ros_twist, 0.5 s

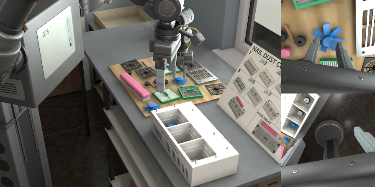R 518 -99 434, 0 0 -100, 0 -100 0, 110. L 406 577 44, 0 0 -100, 97 26 0, 36. Base. Camera 752 -1014 988, -27 80 -54, 95 31 -1

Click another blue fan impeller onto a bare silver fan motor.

right_twist: {linear: {x: 0.000, y: 0.000, z: 0.000}, angular: {x: 0.00, y: 0.00, z: 0.00}}
right_gripper: {position: 0.110}
left_twist: {linear: {x: 0.000, y: -0.001, z: -0.016}, angular: {x: 0.00, y: 0.00, z: 0.00}}
left_gripper: {position: 0.036}
cmd_vel: {linear: {x: 0.000, y: 0.000}, angular: {z: 0.000}}
